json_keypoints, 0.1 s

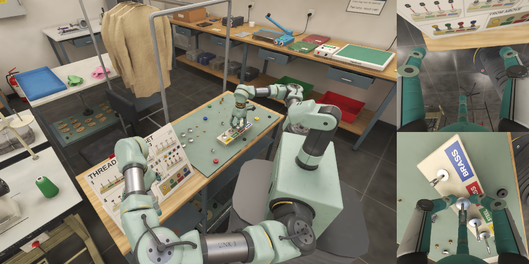R 326 -480 851, 0 0 -100, -10 100 0, 28, tips 0 -22 146, 20 11 147, -19 10 146. L 516 213 1006, 0 0 -100, 0 -100 0, 142, tips 0 82 147, 71 -41 147, -71 -41 147. Base. Camera 181 517 1664, 29 -70 -66, -93 -36 -3
{"right": {"points": [325.5, -480.1, 971.1, 328.0, -504.3, 851.1, 323.3, -456.1, 851.1], "thumb": [0.0, -22.3, 146.3], "index": [19.9, 11.0, 146.6], "middle": [-19.0, 10.5, 146.4]}, "left": {"points": [516.5, 212.8, 1126.1, 516.3, 131.9, 1006.0, 516.2, 294.0, 1006.2], "thumb": [0.0, 82.0, 146.6], "index": [71.1, -41.0, 146.5], "middle": [-71.1, -41.0, 146.5]}, "base": [0.0, 0.0, 0.000]}

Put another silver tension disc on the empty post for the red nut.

{"right": {"points": [326.1, -480.3, 970.4, 329.2, -507.2, 850.5, 323.3, -453.7, 850.4], "thumb": [0.0, -25.3, 146.3], "index": [22.9, 13.0, 146.7], "middle": [-22.0, 12.5, 146.4]}, "left": {"points": [516.6, 213.0, 1126.0, 516.4, 131.9, 1006.0, 516.3, 294.0, 1006.0]}, "base": [0.0, 0.1, 0.000]}
